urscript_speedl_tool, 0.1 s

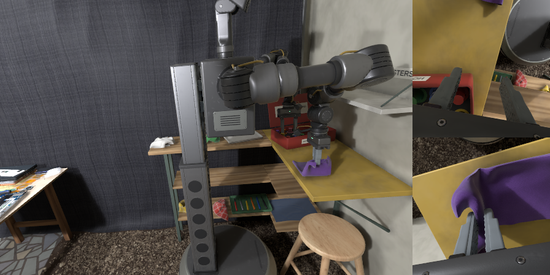R 445 467 832, 0 100 -7, 3 7 100, 11. L 416 413 1096, -1 99 -13, -100 -1 0, 54. Base. Camera 548, -3 36 93, 100 8 0

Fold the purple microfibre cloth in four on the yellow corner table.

speedl(in_tool([0.004, 0.031, -0.015, 0.06, 0.00, 0.01]), a=5) # right
rq_move(243) # right
speedl(in_tool([0.000, 0.000, 0.000, 0.00, 0.00, 0.00]), a=5) # left
rq_move(128) # left
set_base([0.000, 0.000, 0.00])
